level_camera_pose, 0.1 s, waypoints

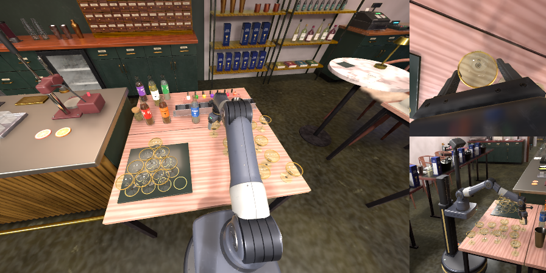R 67 677 720, -10 99 10, 70 0 71, 86. Base. Head -7 48. Camera 777, 0 74 67, 100 0 0
R517669430490599510570500571086 B500500500 E500500

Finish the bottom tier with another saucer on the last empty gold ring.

R517669430490599509571501570080 B500499500 E499500
